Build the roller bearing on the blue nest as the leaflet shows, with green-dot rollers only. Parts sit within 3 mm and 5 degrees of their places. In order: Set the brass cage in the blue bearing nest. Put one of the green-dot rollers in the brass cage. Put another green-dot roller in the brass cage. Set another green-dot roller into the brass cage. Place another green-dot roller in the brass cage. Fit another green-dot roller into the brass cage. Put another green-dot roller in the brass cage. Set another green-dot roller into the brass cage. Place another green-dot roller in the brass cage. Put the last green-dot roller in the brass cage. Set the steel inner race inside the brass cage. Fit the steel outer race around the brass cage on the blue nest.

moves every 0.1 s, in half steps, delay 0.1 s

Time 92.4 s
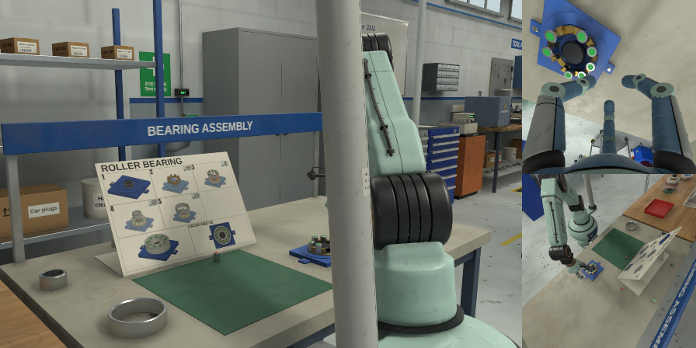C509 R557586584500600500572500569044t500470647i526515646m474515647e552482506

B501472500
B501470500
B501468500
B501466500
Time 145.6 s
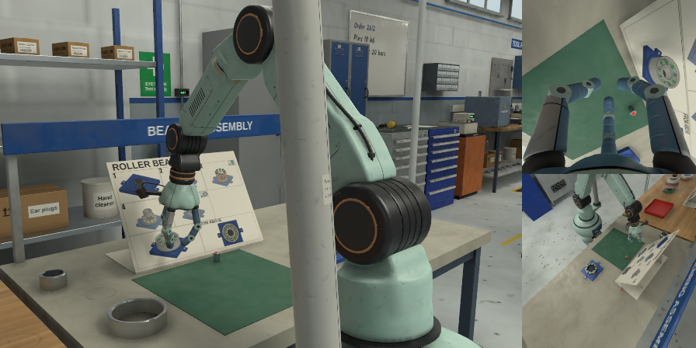C509 R443588528485599508526496596028t500478646i519511647m481511647e502475472

R402500469507486505500
R402502469506486503500
R400500470504486503500
R402500471504486503500
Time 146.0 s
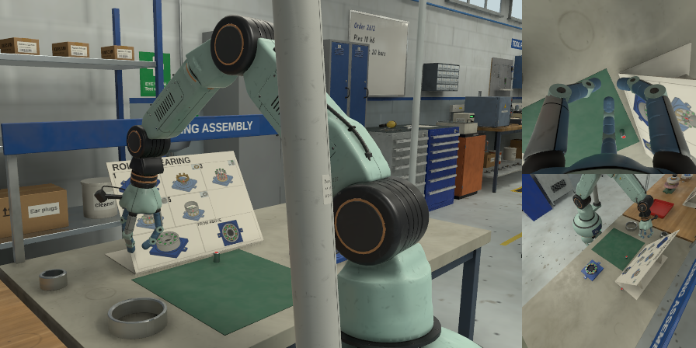C509 R418588520481598511514492599028t500478646i519511647m481511647e490482469

R402500471505486505500
R402504469504488503500
R402508469504490503500
R412514474504490503500
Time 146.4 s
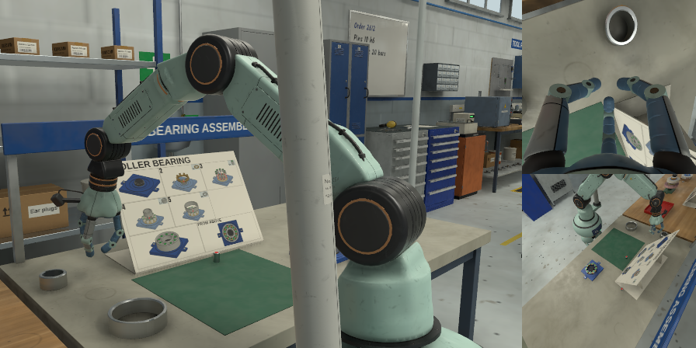C509 R396589514479597512505489599028t500478646i519511647m481511647e478491467

R427520478504490503500
R454526485502492504500
R479526492502492504500
R494516499
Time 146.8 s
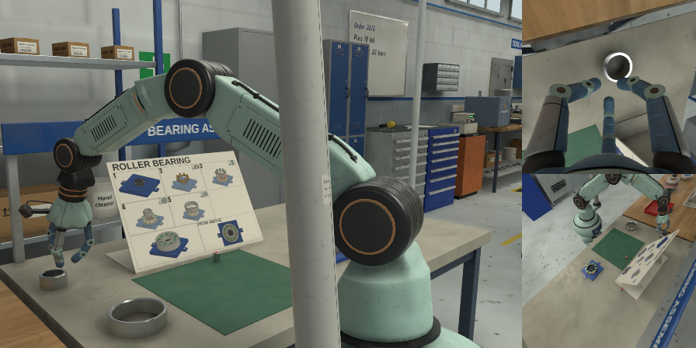C509 R385593510477596513499487599028t500478646i519511647m481511647e472499466

hold
hold
R500500500
R500502500
R498518498
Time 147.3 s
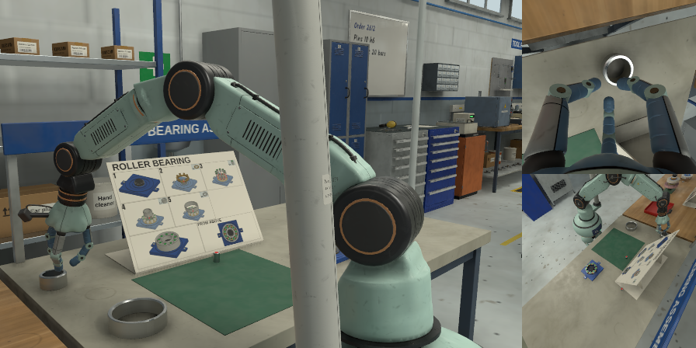C509 R385594510476596513498486599028t500478646i519511647m481511647e472499466

R496534497
R498540496
R500538498
R500528500
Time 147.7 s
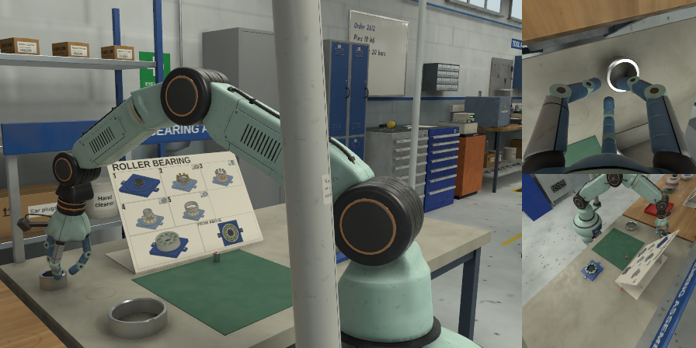C509 R385602509476596513498486599028t500478646i519511647m481511647e470503467

R500518500
R500510500
hold
hold
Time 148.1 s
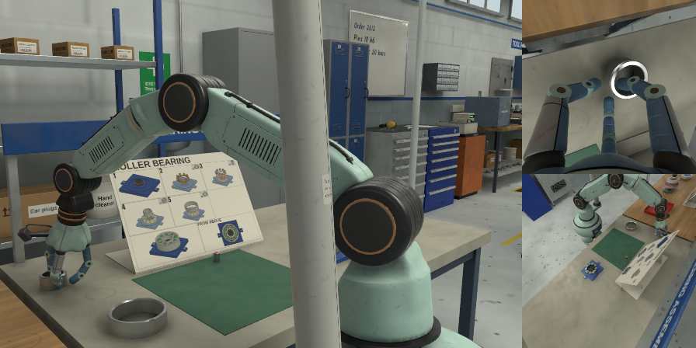C509 R385605509476596513498486599028t500478646i519511647m481511647e469505467

hold
R506500499
R511500495
R519500490500502498500
R525498487
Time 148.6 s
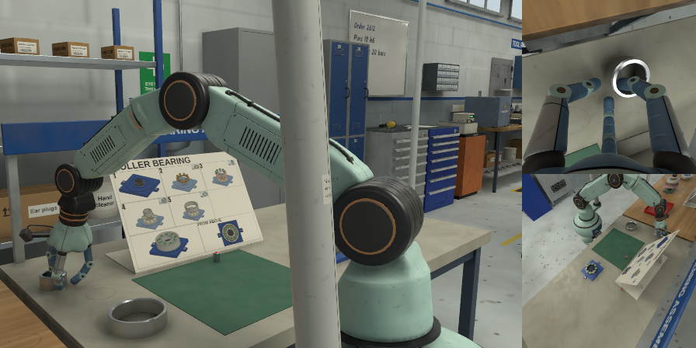C509 R386605509476596513498486599029t500478646i520512647m481511647e470502467

R534498482500500500500
R540500477i498499499
R536500480
R528500485
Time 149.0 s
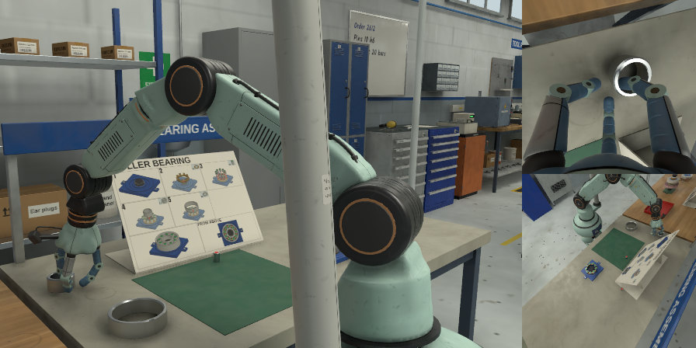C509 R393605505476596513499486599029t500478646i520512647m481511647e473497465

R521500489
R513500492
R504498498
R496496502i498499499
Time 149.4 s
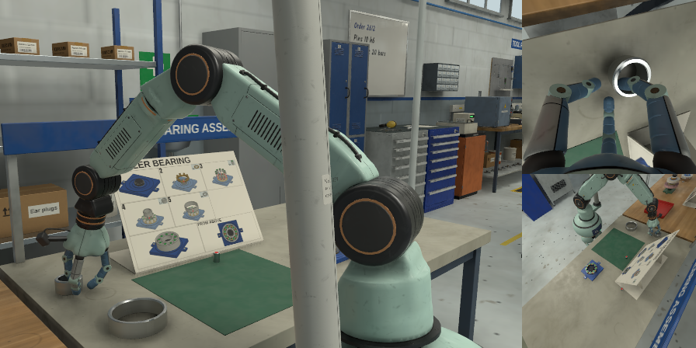C509 R397605503476596513499486599028t500478646i520511647m481511647e475493464

R496488502
R498478500i500499500
R500466500i501500501
R500462500
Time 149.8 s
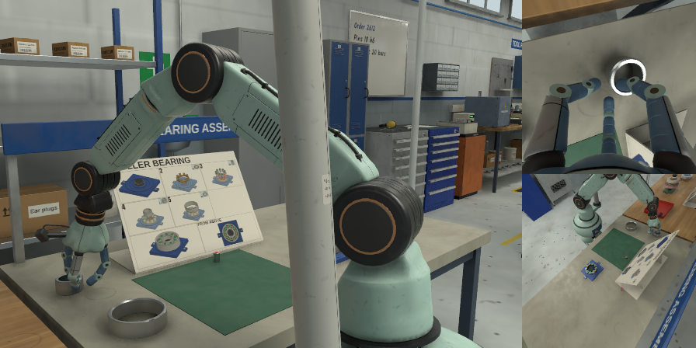C509 R397602503476596513499486599027t500478646i518511646m481511647e476492464

R500474500
hold
hold
hold
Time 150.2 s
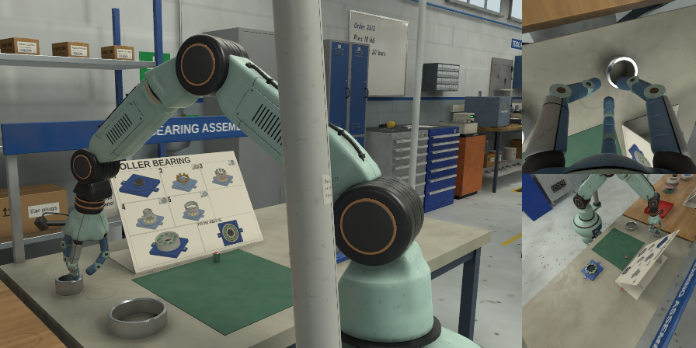C509 R397597503476596513499486599028t500478646i519511647m481511647e478489463

R500500500500500498500t500494500i505503500m495503500
R498498500500500496500t500482500i515509500m485509500
R496498502498500496500t500473500i524514500m476514500
R494498503497500494500
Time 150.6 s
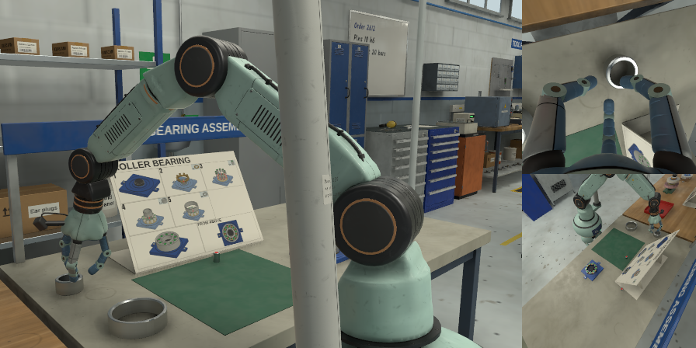C509 R397597503478597513498487599048t500467647i527515647m473516647e477490463

R495498505497500494500
R493496505495500495500
R489498505495500493500
R487500506495500493500
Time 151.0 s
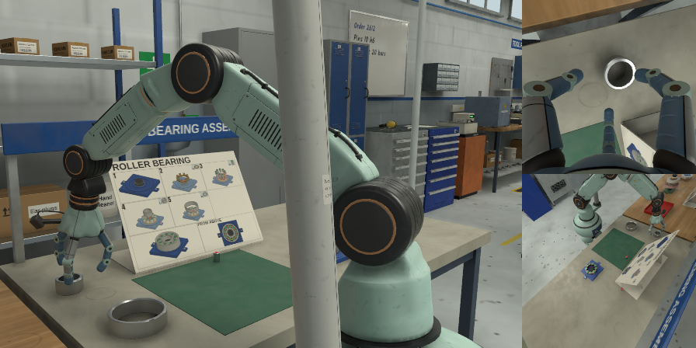C509 R396596504482598510498490599084t500450646i543525647m457525647e476492464

R485500508497500492500
R487500510497500492500
R487500508495500493500
R487500508495500493500
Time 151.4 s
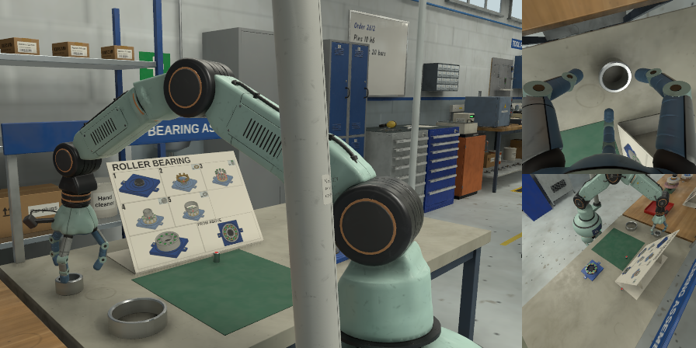C509 R393596505488599507497493600084t500450646i544525647m456525647e472498465

R489500505495500493500
R489500505495500493500
R491500505497500492500
R493500505497500492500
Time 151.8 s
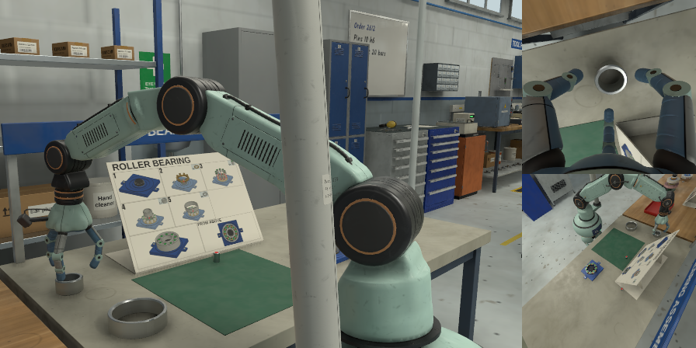C509 R390596506494600503497497600084t500450646i544525647m456525647e468506467

R494500503497500494500
R496500502497500494500
R496500502497500494500
R496502500498500496500
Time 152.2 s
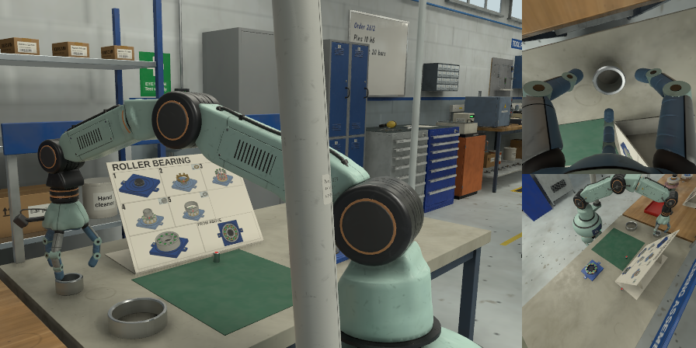C509 R389596507499600501497499600084t500450646i544525647m456525647e466512468

hold
R500500500
hold
hold
R502516502t500506500i495497500m505497500
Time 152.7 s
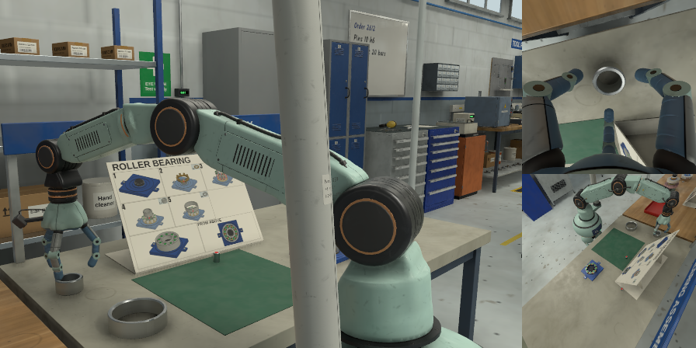C509 R389596507500600500497500600084t500450646i544525647m456525647e465515469

R502530502t500512500i490494500m510494500
R502532500498500500500t500512500i490494500m510494500
R500526500t500512500i489494500m511494500
R500516500t500502500i497499500m502499500
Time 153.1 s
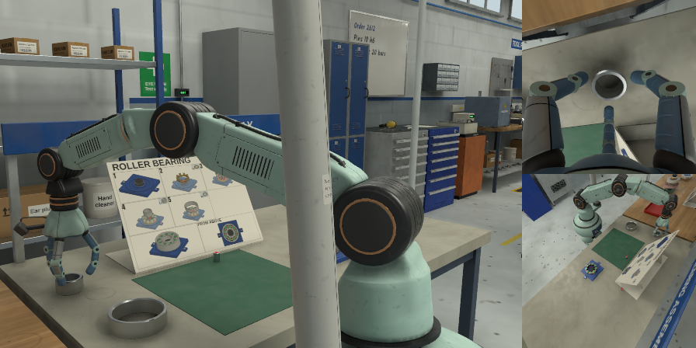C509 R390601507500600500497500600066t500460647i536521647m464521647e464517469

R500510500t500507499i490495498m509495498
Rt500512496i484491494m515491494
Rt500517495i479488492m521488492
Rt500516495m519489493
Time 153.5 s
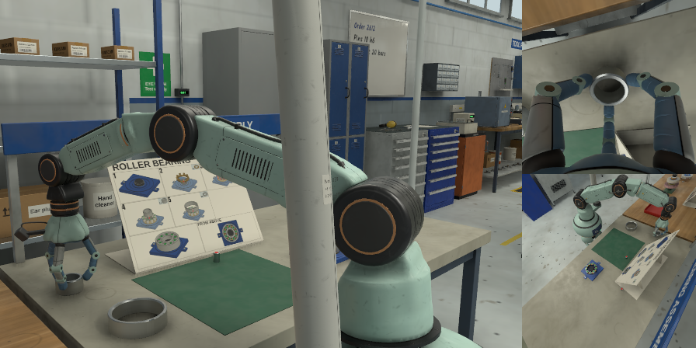C509 R389603507500600499497501600054t500465646i531518646m470517646e464518470

hold
hold
R500484500
R502464500
R508436503
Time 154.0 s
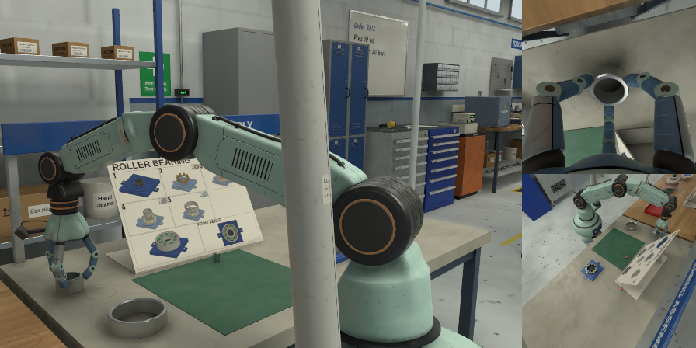C509 R390600507500600499497501600053t500465646i530518646m470517646e465516469

R523418509
R553432520500502500500
R580456531
R595476537500502500500i482488493
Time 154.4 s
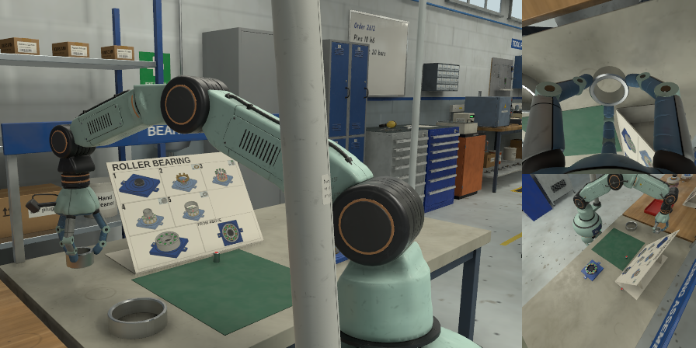C509 R400587512500600500498500600053t500465646i530518646m470517646e473501470

R597488539
R599494539500502498500
R597496539
R597498539500502498500
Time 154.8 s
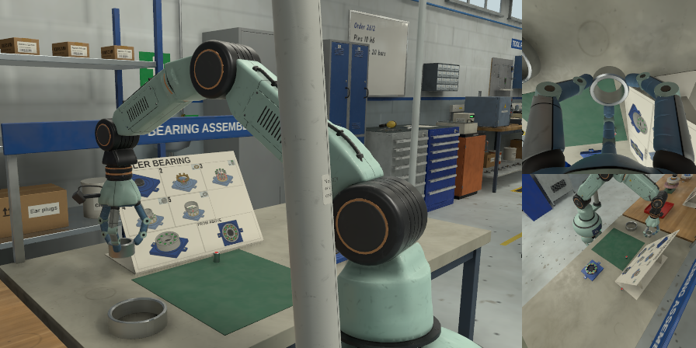C509 R422585521500600500499500600053t500465646i531517646m470517646e486488473

R597498537500504500500
R597496537
R599496539502502498500
R599498539502504498500
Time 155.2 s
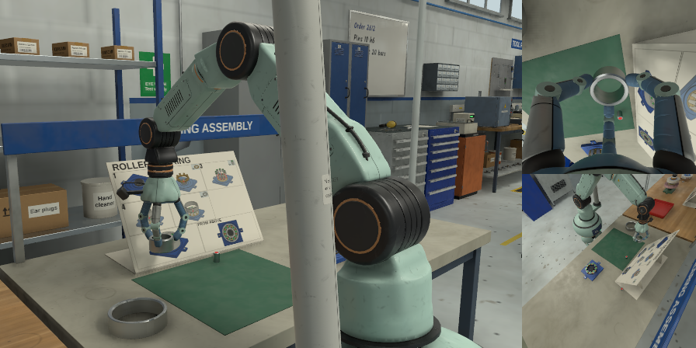C509 R441585528499600500501500600053t500465646i531517646m470517646e494482474

R597498539
R597496539500502498500
R597498537500504498500
R597498539
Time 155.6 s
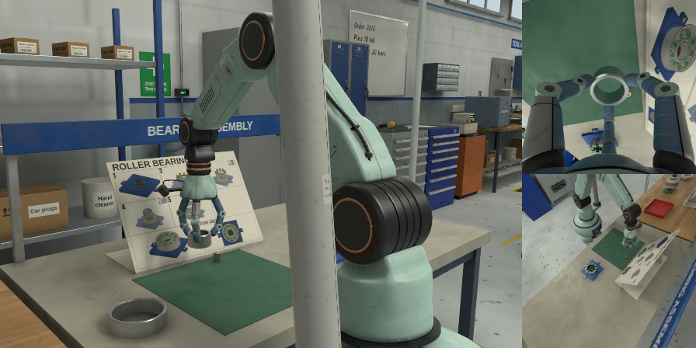C509 R463585537500600500503500600053t500465646i531517646m470517646e504477477

R597498539500504500500
R597496539
R597496539500502498500
R597498537500502498500
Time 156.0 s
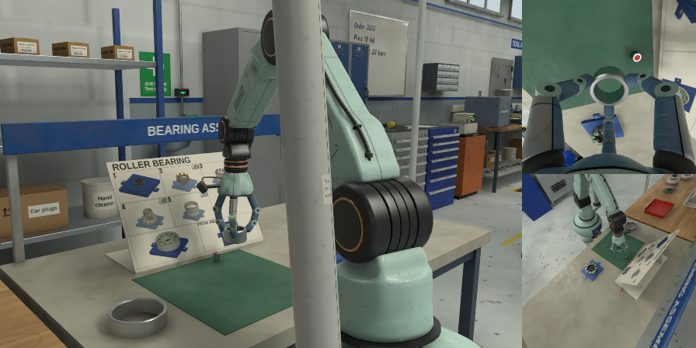C509 R484585546499600500505500600053t500465646i531517646m470517646e514475479

R597500537502504498500
R599500539
R597498539500502500500
R597496539500502500500
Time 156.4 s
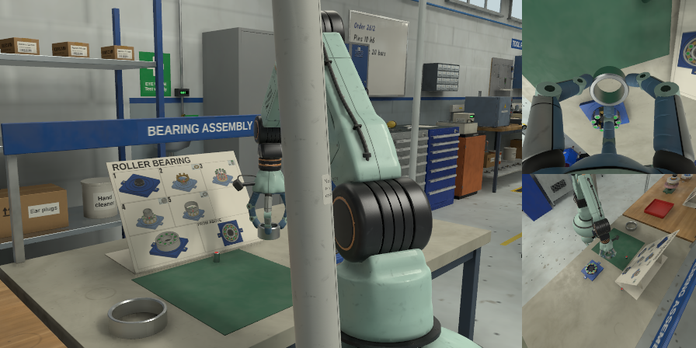C509 R506585555500600500507500600053t500465646i531517646m470517646e522475483

R597498539
R597500539502504498500
R595502539
R587506534t500516495i482487493m517489494
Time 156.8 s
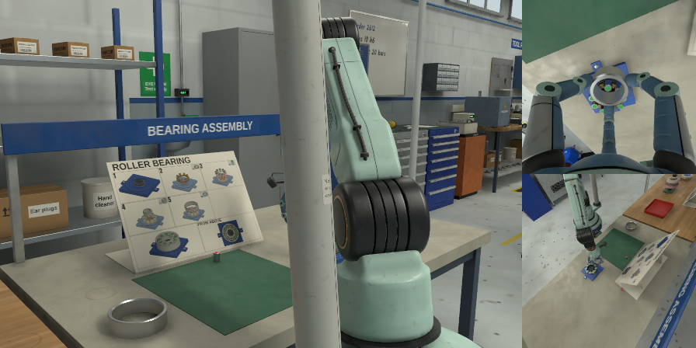C509 R530585565500600500510500600053t500465646i531517646m470517646e533478490

R574510529500502500500
R547514519
R523518509
R506512501
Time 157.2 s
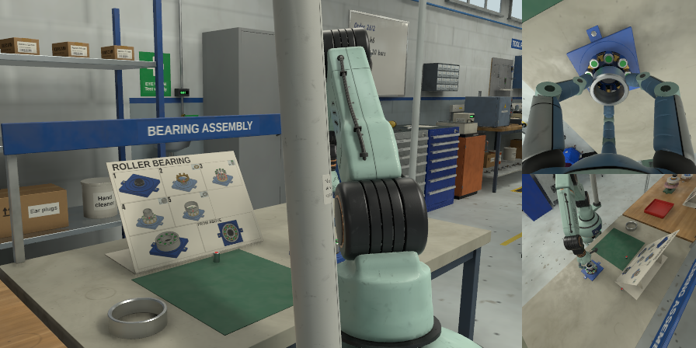C509 R542589570500600500511500599053t500465646i531517646m470517646e538482495

R500502500
R500498500
hold
R500500500
R500506500
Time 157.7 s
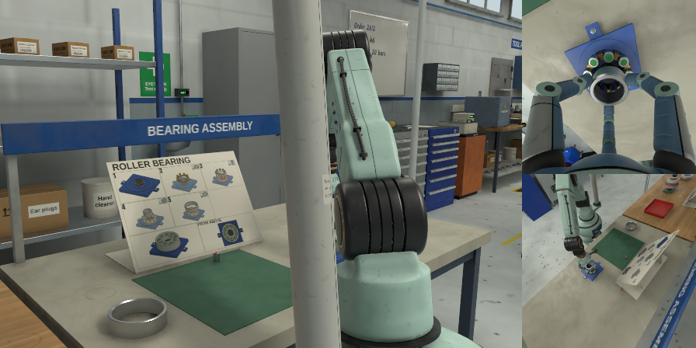C509 R542590570500600500511500599053t500465646i531517646m470517646e538482495

R502512500
R502512498
R502508498
R500506500
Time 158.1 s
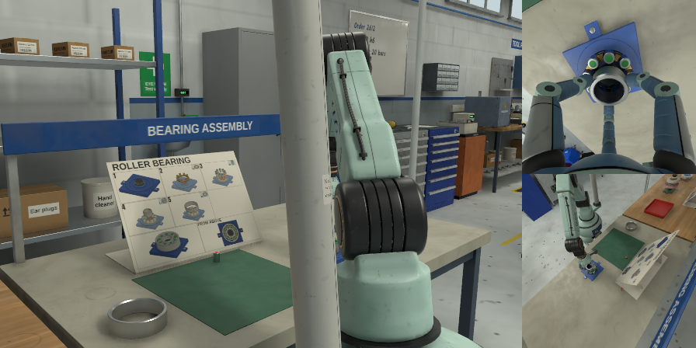C509 R542592570500600500511500599053t500465646i531517646m470517646e538483496

R500506500
R500510500
R500512500
R500510500
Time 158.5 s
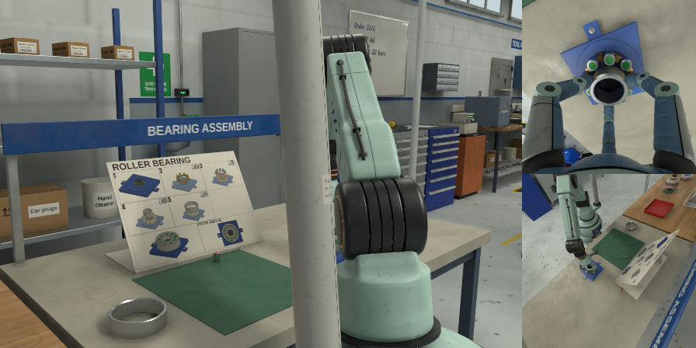C509 R542594570500600500511500599053t500465646i531517646m470517646e539484496

R500508500
hold
R500500500
hold
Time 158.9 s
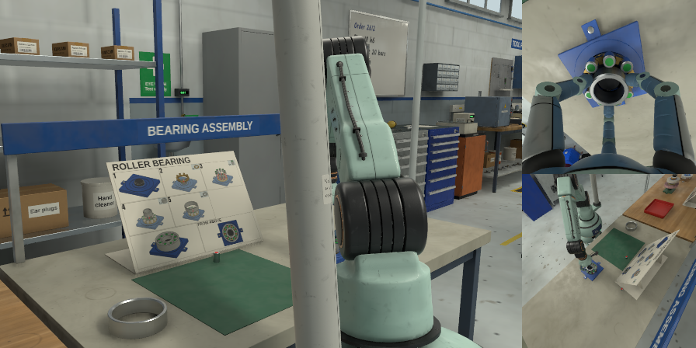C509 R542596570500600500511500599053t500465646i531517646m470517646e539485497

hold
R500500500t500508497i490494497m509494497
Rt500499500i499500500m501500500
Rt500498500i502501500m498501500
Rt500496500i504502500m497502500
Rt500490500i509505500m491505500
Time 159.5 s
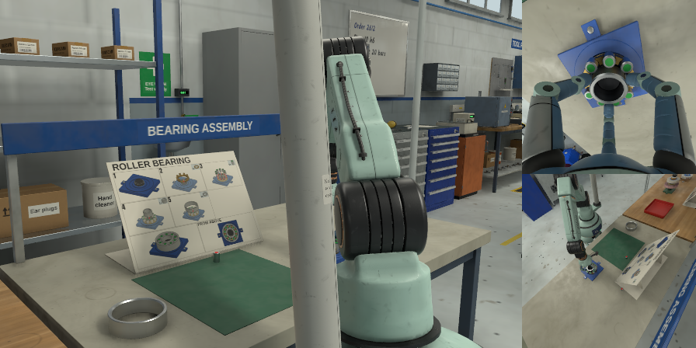C509 R542596570500600500511500599057t500463646i532518646m469518646e539485497

Rt500487500i511507500m488507500
hold
hold
hold
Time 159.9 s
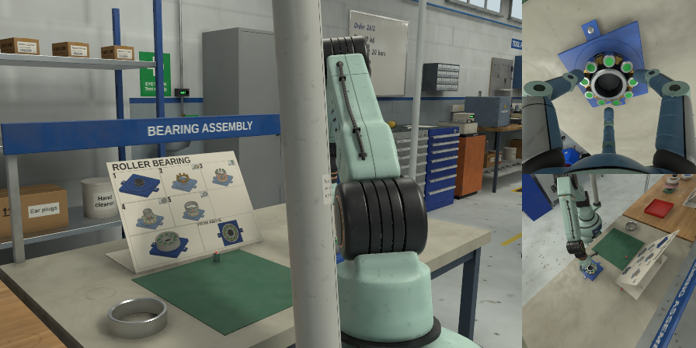C509 R542596570500600500511500599081t500451646i542524646m458524646e539485497

hold
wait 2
R500484498504500500500t500488500i510506500m490506500
R495466495508500499500t500477500i520512500m479512500
R477452477510500499500t500477500i522513500m478513500
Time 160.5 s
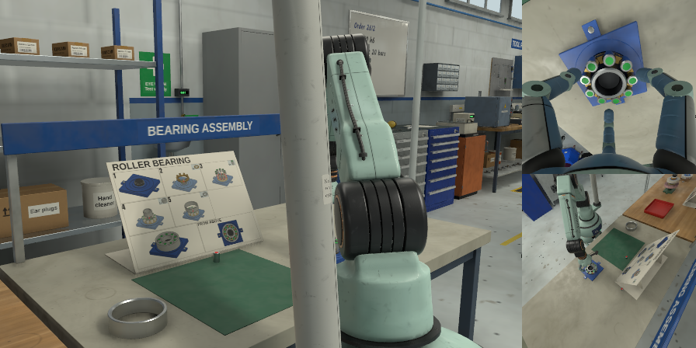C509 R542594570500600502511498599095t500444647i548527647m452527646e538484496

R454452455512500501500t500486500m485509500
R436466439514500502500t500492500
R427482428514500502500
R425494424513500505500
